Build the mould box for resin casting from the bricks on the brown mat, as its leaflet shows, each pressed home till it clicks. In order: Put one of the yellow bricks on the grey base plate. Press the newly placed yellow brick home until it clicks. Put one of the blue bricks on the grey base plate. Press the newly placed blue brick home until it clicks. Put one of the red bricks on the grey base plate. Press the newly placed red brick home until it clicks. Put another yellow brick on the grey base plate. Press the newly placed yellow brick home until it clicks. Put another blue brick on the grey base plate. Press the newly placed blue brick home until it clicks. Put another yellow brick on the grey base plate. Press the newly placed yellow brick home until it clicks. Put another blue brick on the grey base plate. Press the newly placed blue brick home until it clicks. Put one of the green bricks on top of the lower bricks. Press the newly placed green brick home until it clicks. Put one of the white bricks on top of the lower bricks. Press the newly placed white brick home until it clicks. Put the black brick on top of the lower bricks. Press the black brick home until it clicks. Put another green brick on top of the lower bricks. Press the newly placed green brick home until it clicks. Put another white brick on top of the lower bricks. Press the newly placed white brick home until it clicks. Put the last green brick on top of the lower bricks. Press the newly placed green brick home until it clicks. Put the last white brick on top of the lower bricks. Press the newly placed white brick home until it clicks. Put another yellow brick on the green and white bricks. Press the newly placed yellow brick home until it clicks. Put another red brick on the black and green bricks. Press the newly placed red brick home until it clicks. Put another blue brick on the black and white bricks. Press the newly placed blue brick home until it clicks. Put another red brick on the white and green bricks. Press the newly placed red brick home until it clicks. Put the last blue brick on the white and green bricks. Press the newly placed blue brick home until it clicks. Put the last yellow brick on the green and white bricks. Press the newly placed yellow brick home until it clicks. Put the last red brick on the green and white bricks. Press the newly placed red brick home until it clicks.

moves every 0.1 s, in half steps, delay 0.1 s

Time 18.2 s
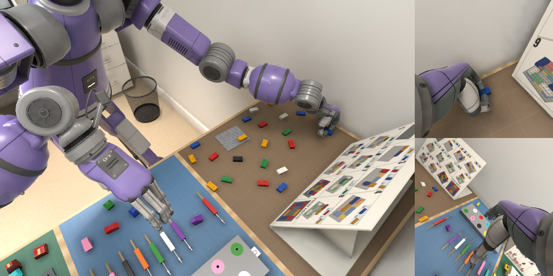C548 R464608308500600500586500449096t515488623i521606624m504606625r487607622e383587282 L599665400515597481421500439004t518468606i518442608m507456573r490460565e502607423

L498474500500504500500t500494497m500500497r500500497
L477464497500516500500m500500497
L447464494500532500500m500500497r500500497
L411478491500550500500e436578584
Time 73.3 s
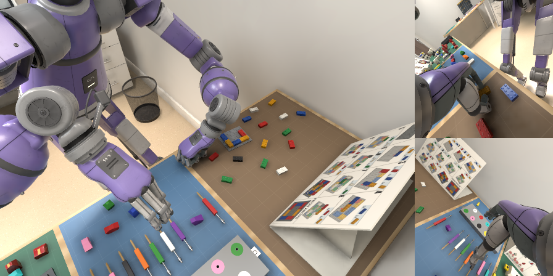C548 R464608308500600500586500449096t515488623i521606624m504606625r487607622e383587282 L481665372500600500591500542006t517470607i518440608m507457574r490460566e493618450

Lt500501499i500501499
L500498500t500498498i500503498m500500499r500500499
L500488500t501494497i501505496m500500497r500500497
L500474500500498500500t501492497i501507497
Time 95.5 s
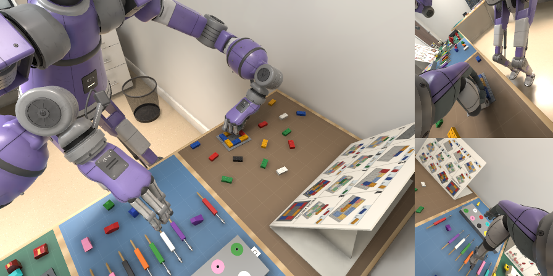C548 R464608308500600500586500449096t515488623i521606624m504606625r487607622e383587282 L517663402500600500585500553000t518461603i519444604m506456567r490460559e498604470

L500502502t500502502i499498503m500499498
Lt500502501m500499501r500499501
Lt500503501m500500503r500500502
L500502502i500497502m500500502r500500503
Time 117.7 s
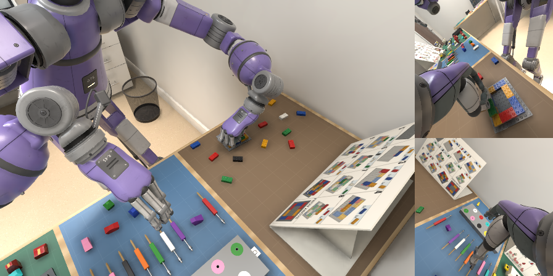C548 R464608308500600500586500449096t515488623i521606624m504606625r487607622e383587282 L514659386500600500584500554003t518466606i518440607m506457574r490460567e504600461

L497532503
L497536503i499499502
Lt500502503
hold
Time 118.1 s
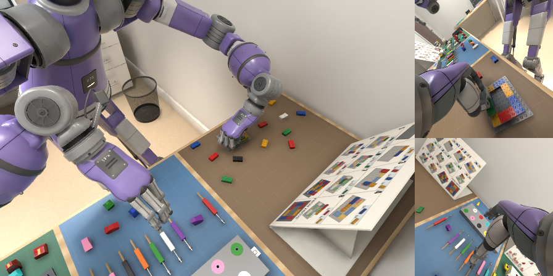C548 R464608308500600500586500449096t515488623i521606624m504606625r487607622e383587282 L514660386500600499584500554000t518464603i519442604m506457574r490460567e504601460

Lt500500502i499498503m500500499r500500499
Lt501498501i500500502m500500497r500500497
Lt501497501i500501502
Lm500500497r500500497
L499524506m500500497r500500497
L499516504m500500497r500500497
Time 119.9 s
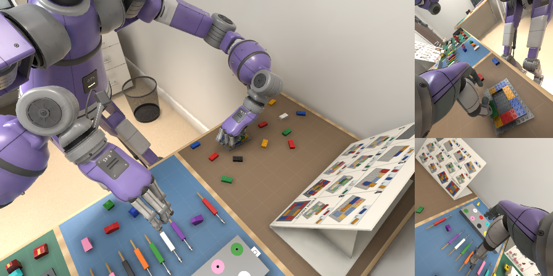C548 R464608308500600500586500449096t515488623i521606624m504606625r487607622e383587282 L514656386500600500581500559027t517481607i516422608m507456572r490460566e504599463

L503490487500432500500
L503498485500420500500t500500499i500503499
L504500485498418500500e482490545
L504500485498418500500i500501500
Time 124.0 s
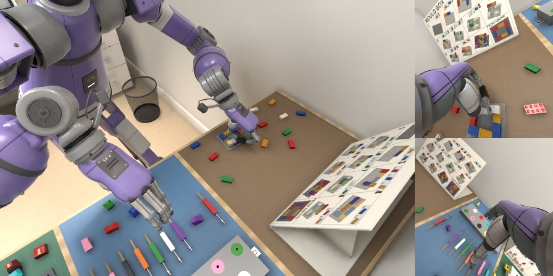C548 R464608308500600500586500449096t515488623i521606624m504606625r487607622e383587282 L523655387500600501419499558016t517475607i517433608m507456565r490459557e490609476

L518508555498560500500m500499498r500499499
L515514544498548500500
L511514528498532500500
L506512517500516500500r500499499
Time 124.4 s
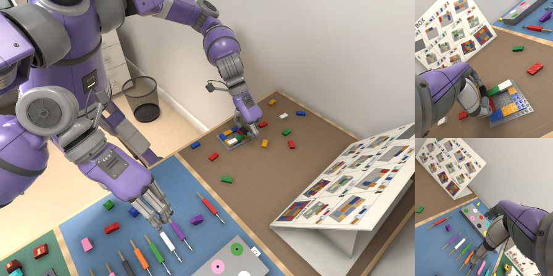C548 R464608308500600500586500449096t515488623i521606624m504606625r487607622e383587282 L526657396501600500444500583016t517475607i517433608m507455563r490458556e491596487

L501506506500506502500
hold
hold
L500502500
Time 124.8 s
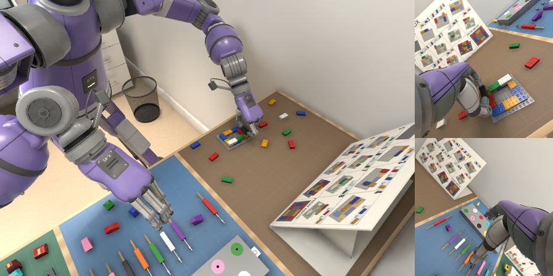C548 R464608308500600500586500449096t515488623i521606624m504606625r487607622e383587282 L526658397500600500446500584016t517475607i517433608m507455563r490457556e491595488

L500508500
L498514500500498500500
L496514499
L496510499
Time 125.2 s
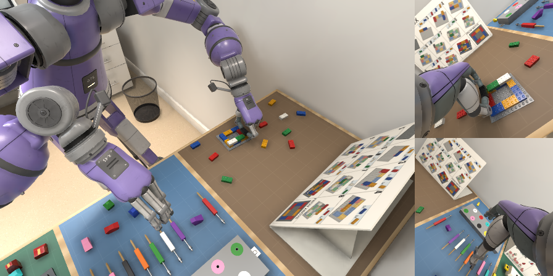C548 R464608308500600500586500449096t515488623i521606624m504606625r487607622e383587282 L525660397500600500445500584016t517475607i517433608m507455563r490457556e490596487

L498508499
L500510500
L500510500
hold
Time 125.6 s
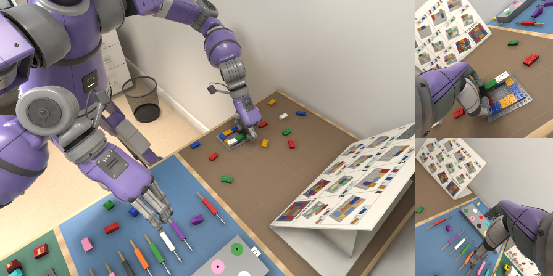C548 R464608308500600500586500449096t515488623i521606624m504606625r487607622e383587282 L525661397500600500445500584016t517475607i517433608m507455563r490457556e490597487

L500498500
L500492500
L500490500
hold
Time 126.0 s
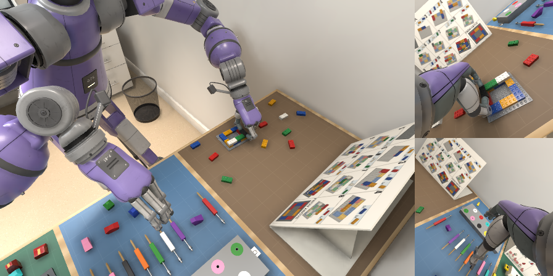C548 R464608308500600500586500449096t515488623i521606624m504606625r487607622e383587282 L525660397500600500445500584016t517475607i517433608m507455563r490457556e490596487

hold
hold
L500504500t500496499i501505499
L500508500t501500500i500501500
Lt500501500i500499500
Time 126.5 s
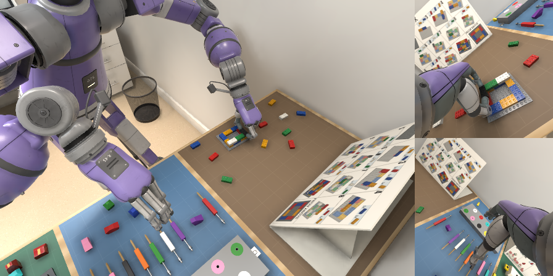C548 R464608308500600500586500449096t515488623i521606624m504606625r487607622e383587282 L525661397500600500445500584016t517475607i517433608m507455563r490457556e490597487

L500498500t500502500i500498500
L500484500t499503500i500498499
L500474500t499503500i499497499
L500480500m500501502r500501502
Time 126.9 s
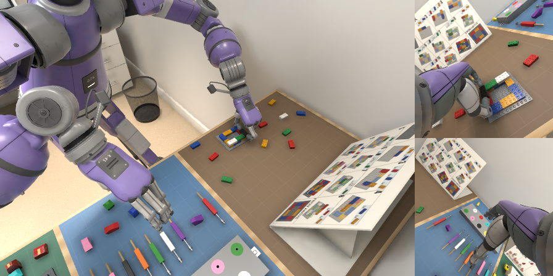C548 R464608308500600500586500449096t515488623i521606624m504606625r487607622e383587282 L525659397500600500445500584020t517478607i517430608m507455563r490457556e491596487

L500492500t500500499i500498500m500501506r500501505
Lm500502507r500502508
Lm500501507r500502506
Lt500497500i500503500m500500506r500501506
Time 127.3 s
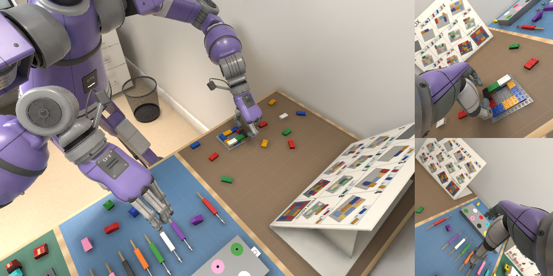C548 R464608308500600500586500449096t515488623i521606624m504606625r487607622e383587282 L525657397500600500445500584021t517479606i517428608m507457569r490459562e491595488

Lt501492500i501508500
Lt501489500i501511500
Lt500494500i500501500
Lt500500499i500501499m500500499r500500499
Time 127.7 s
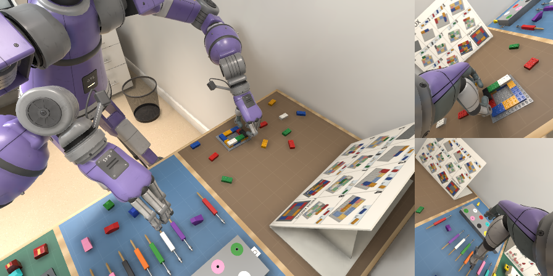C548 R464608308500600500586500449096t515488623i521606624m504606625r487607622e383587282 L525657397500600500445500584011t517472606i518435608m507457574r490460566e491595488

Lt499505500i500503500m499500500r500500499
Lt501500500r499500500
Lt500497500m500500501r500500501
Li500502500
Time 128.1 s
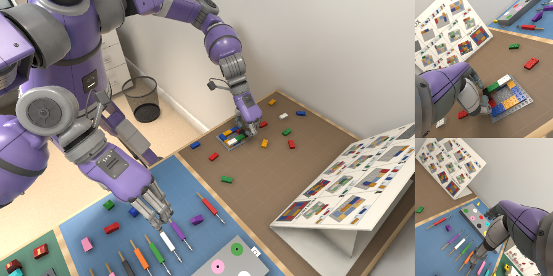C548 R464608308500600500586500449096t515488623i521606624m504606625r487607622e383587282 L525657397500600500445500584009t517471606i518438608m506457574r490460566e491595488

Lt500496500
Lt500499500i500502499r500500499
Lt501497499i501504498m500500498r500500498
Lt500499500i500501500m500499500r500500499
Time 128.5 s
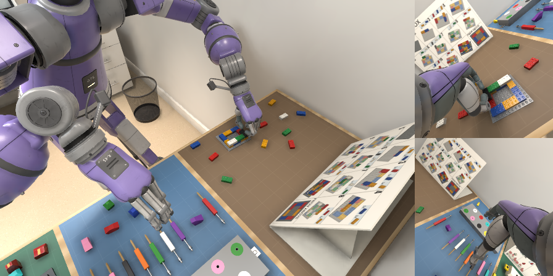C548 R464608308500600500586500449096t515488623i521606624m504606625r487607622e383587282 L525657397500600500445500584004t517468606i518440608m506457574r490460566e491595488

Lt500499500i500501500
Lt500500501i500498501m500500501r500500501
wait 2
L500506500
L499514502500498500500
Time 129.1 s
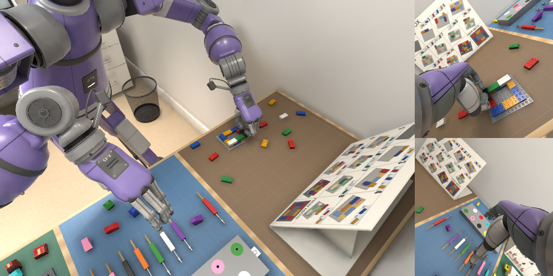C548 R464608308500600500586500449096t515488623i521606624m504606625r487607622e383587282 L525657397500600500445500584003t518466607i519440608m507457574r490460566e491595488

L499526502
L499532502
L497534503i499499501
L495536503
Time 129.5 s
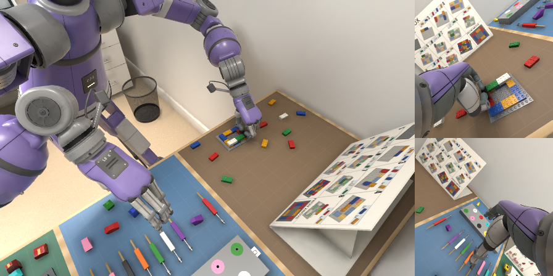C548 R464608308500600500586500449096t515488623i521606624m504606625r487607622e383587282 L525660397501600499445501583001t518465604i519442605m507457574r490460566e490597487

Li499498503
hold
Lt500500502i499498503
Lt501498501i500501502m500500497r500500497
hold
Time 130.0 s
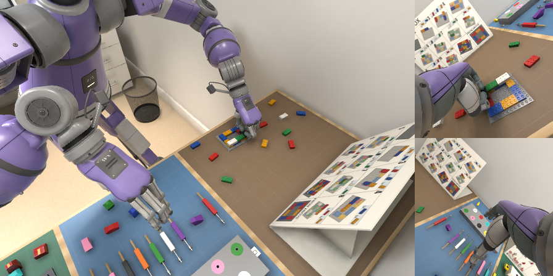C548 R464608308500600500586500449096t515488623i521606624m504606625r487607622e383587282 L525660396501600499444502583000t517464603i519442604m507457573r490460565e490597487

L495530505i500501502m500500497r500500497
L495522505m500500497r500500497
L497514503
L499506502m500500497r500500497
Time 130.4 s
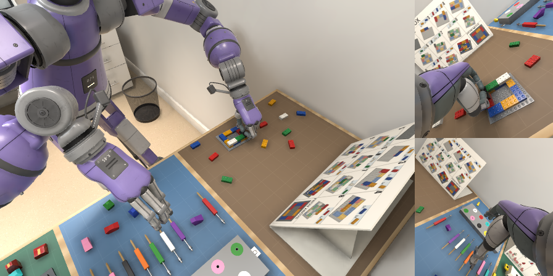C548 R464608308500600500586500449096t515488623i521606624m504606625r487607622e383587282 L525660396500600499444501583000t518463603i519443604m507457569r490460561e490597487

L498502500m500500497r500499497
L498502500m500500497
Lt500501501i500499502m500499498r500499499
Lt499502501i499498502m500499500r500500501
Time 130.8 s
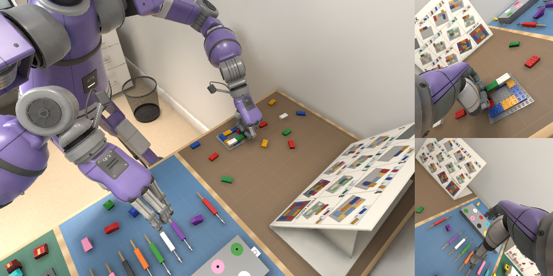C548 R464608308500600500586500449096t515488623i521606624m504606625r487607622e383587282 L525660396500600500444500583000t518463605i519443605m507456566r490459559e490597487

Lm500500502r500500502
L498502500m500500503r500500503
L500490500t500504501i499496502r500500503
L499476496500502500500t500508503i499492502m500500502r500501504
L489468474500516500500t500508500i499490501m500500502r500501505
L478470446500530500500t500508501m500500502
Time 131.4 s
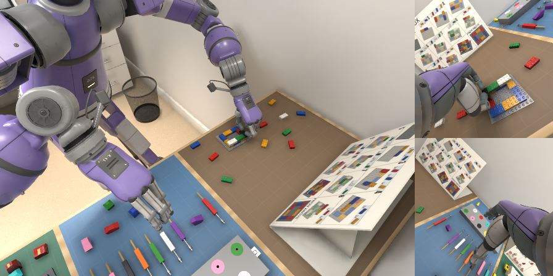C548 R464608308500600500586500449096t515488623i521606624m504606625r487607622e383587282 L525657396500600500446500584007t517469607i518437607m507456569r490459563e491596486

L466482412500548500500m500500505
L459494391500560500500t500503500
L454502379500566500500
L455506383500566500500
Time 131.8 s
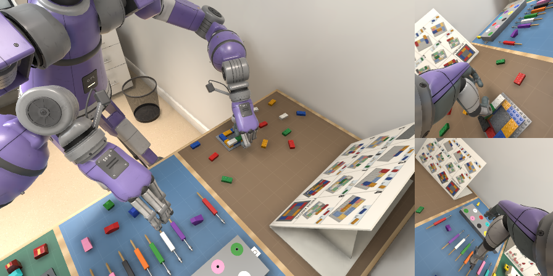C548 R464608308500600500586500449096t515488623i521606624m504606625r487607622e383587282 L518654377500600500479500598016t517475606i517431608m507456574r490460566e498603470

L457514391500560500500e529522390
L464524412500550500500e518516405
L474536436498536500500e507516426
L484538461498522500500
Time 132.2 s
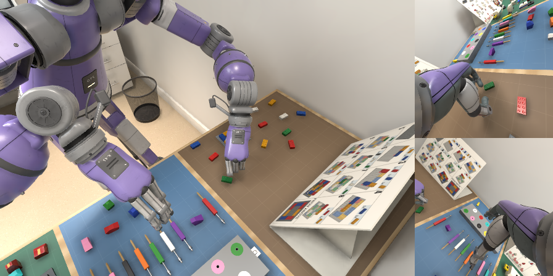C548 R464608308500600500586500449096t515488623i521606624m504606625r487607622e383587282 L511657358500600501515499599016t517475606i517431608m507456574r490460566e502606453

L493526481
L497510495500504500500
hold
hold
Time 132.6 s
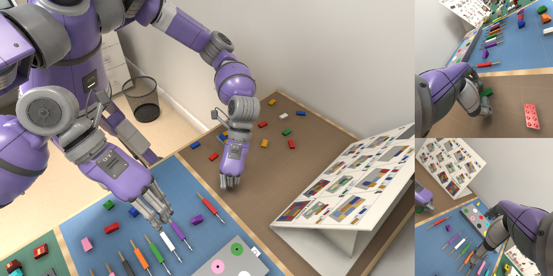C548 R464608308500600500586500449096t515488623i521606624m504606625r487607622e383587282 L509662352500600500526500597016t517475606i517431608m507456574r490460566e502609447

hold
hold
L500512500t500495500i500505500
L500522502
L500518502i500505500
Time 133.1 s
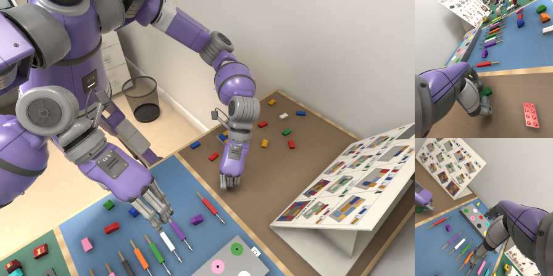C548 R464608308500600500586500449096t515488623i521606624m504606625r487607622e383587282 L509664353499600500526500597011t517472606i517435608m507456574r490460566e502609447

L502506500i501505500
Lt500499500i501505500
Lt500498500i501505500
Lt500497500i500505500
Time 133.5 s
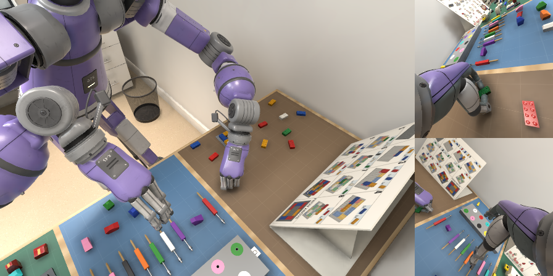C548 R464608308500600500586500449096t515488623i521606624m504606625r487607622e383587282 L509665353500600500526500597006t517470606i518440608m507456574r490460566e501610446

Lt500498500i500501500
Lt500498499i500502498m500500499r500500499
L500498500t501495497i501505496m500500497r500500497
L500488498t501494497i502508496
L499472502500502500500m500500497r500500497
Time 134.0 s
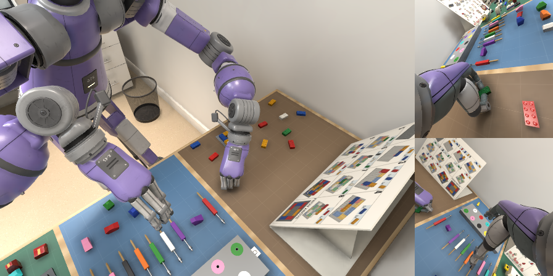C548 R464608308500600500586500449096t515488623i521606624m504606625r487607622e383587282 L509665353500600500526500597004t518468606i518441608m507456573r490460565e501609447

L499454523500512498500t500493497i501509496m500500497r500500497
L499446548500526500500m500500497
L502462576500542500500m500500497r500500497
L500486595500554502500
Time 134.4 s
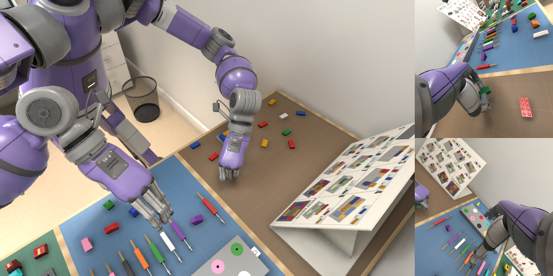C548 R464608308500600500586500449096t515488623i521606624m504606625r487607622e383587282 L509655359500600500537500593004t518468607i518441608m507456569r490460561e504604453

L501500607500560502500i502509495m500500497r500499497
L501502607500560502500
L501506597500554500500m500500497r500499498
L499512581500544502500
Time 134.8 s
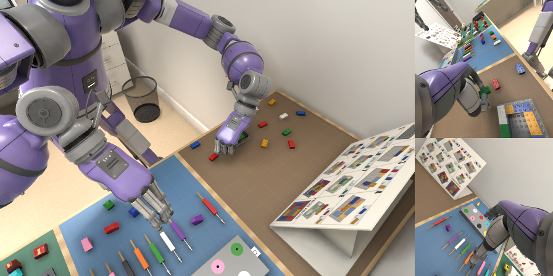C548 R464608308500600500586500449096t515488623i521606624m504606625r487607622e383587282 L509655377500600500567500574004t518467607i518441608m507456566r490459558e504600462

L500516558502532501500m500499498r500499498
L501514537502520501500
L500510516500510500500
L499504506500504500500
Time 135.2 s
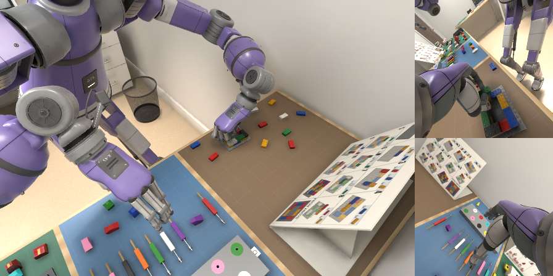C548 R464608308500600500586500449096t515488623i521606624m504606625r487607622e383587282 L509658390500600500584500555004t518467607i519441608m507455563r490458556e503599467

hold
hold
L502508500498500499500
L501516498
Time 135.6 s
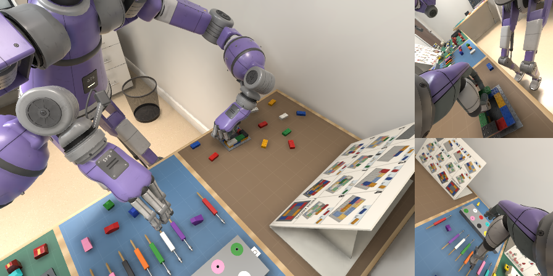C548 R464608308500600500586500449096t515488623i521606624m504606625r487607622e383587282 L509658391500600499584500554004t518467607i519441608m507455563r490458556e503599467

L501516498498500499500
L503510495
L503508497
L501508498
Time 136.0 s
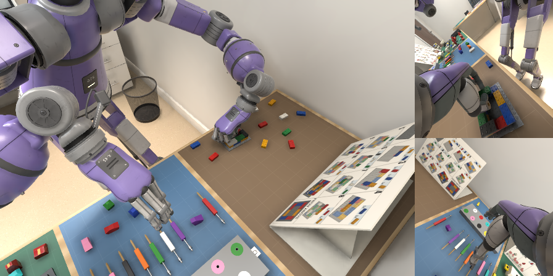C548 R464608308500600500586500449096t515488623i521606624m504606625r487607622e383587282 L509661390501600498584500554004t518467607i519441608m507455563r490458556e502600466

L500508500
L500506500
L500500500
L500492500
hold
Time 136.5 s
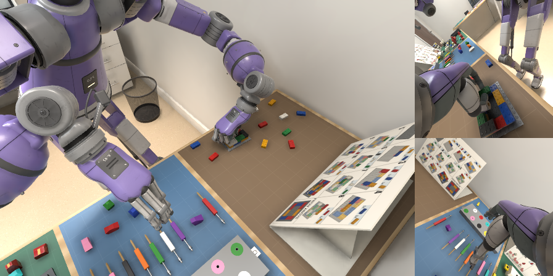C548 R464608308500600500586500449096t515488623i521606624m504606625r487607622e383587282 L509661390501600498584500554004t518467607i519441608m507455563r490458556e502600466

L500494500
hold
hold
L500504502t500495498i501507497r500499500
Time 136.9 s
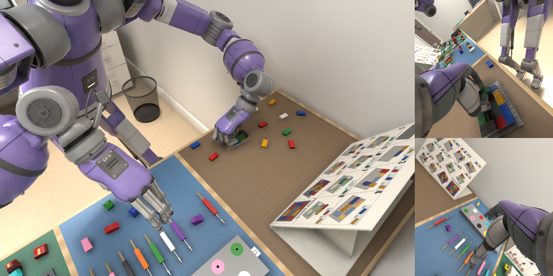C548 R464608308500600500586500449096t515488623i521606624m504606625r487607622e383587282 L509660390501600498584500554004t518467607i519441608m507455563r490458556e502600466

L500508502t500498499i500502499r500499500
L500506500t500501500i500499500r500501500
L500498498t500502500r500501500
L500484500t500503500i500498500
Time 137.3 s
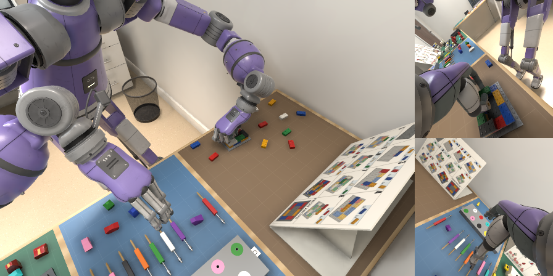C548 R464608308500600500586500449096t515488623i521606624m504606625r487607622e383587282 L509661390501600498584500554005t518468607i518440609m507455563r490457556e502600466

L500474500t500503500i500498500
L500478500i500497500m500500501r500500501
Lt499500500i500497499m500501505r500501505
Li499498499m500500506r500502507
